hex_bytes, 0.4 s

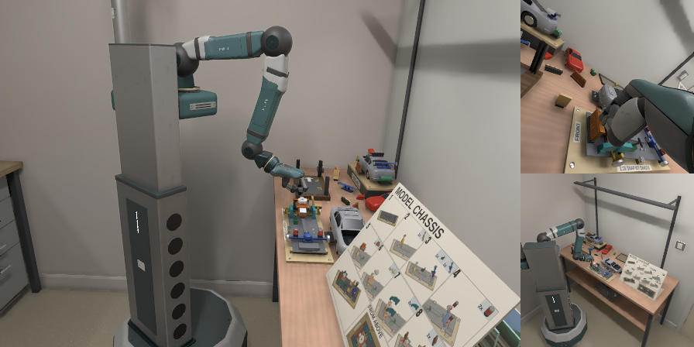R 155 466 1152, 34 94 -4, 86 -33 -40, 0, tips 21 44 80, 17 47 124, 6 43 74. Base. Camera 539, 1 32 95, 100 -3 0

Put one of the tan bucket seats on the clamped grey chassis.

810838789800800800FFF8008008008027F2804800800800800800800
